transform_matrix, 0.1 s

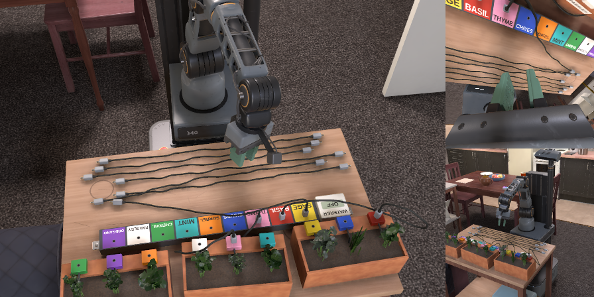R 507 58 960, 8 -17 -98, 53 -83 18, 24. Base. Camera 1196 -68 1886, -61 7 -79, 11 99 0
matrix: 0.844 0.530 0.083 0.507 0.536 -0.828 -0.166 0.058 -0.019 0.184 -0.983 0.960; gripper: 0.024
base: 0.000 0.000 0.000

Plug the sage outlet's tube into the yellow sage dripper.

matrix: 0.789 0.614 -0.014 0.504 0.590 -0.764 -0.262 0.010 -0.172 0.199 -0.965 0.952; gripper: 0.020
